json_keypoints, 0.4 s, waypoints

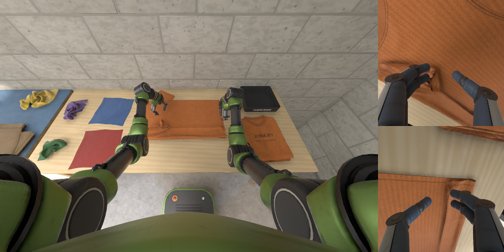R 648 -243 90, -22 0 -98, -95 -21 21, 36, tips 0 -27 145, 12 26 147, -12 26 147. L 699 215 88, -7 0 -100, 59 -80 -4, 43, tips 0 30 146, 12 -29 147, -12 -29 147. Base. Head 0 58. Camera 104 0 832, 53 0 -85, 0 -100 0
{"right": {"points": [674.4, -243.0, 206.7, 674.6, -237.4, 83.6, 621.4, -249.2, 95.6], "thumb": [0.0, -27.0, 145.3], "index": [11.5, 25.7, 146.5], "middle": [-11.5, 26.0, 146.5]}, "left": {"points": [707.4, 215.2, 207.3, 717.8, 189.5, 86.4, 680.6, 239.9, 88.8], "thumb": [0.0, 30.5, 145.8], "index": [11.5, -29.3, 146.8], "middle": [-11.5, -29.4, 146.7]}, "base": [0.0, 0.0, 0.000], "head": [0.000, 1.011]}

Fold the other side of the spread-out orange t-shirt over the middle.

{"right": {"points": [674.4, -242.9, 207.9, 676.3, -237.3, 84.8, 622.7, -249.2, 96.2], "thumb": [0.0, -26.8, 145.3], "index": [11.5, 25.3, 146.5], "middle": [-11.5, 25.6, 146.4]}, "left": {"points": [695.8, 215.3, 208.8, 706.9, 189.2, 88.1, 671.2, 240.6, 89.9], "index": [11.5, -28.8, 146.7], "middle": [-11.5, -29.5, 146.7]}, "base": [0.0, -0.1, 0.000]}
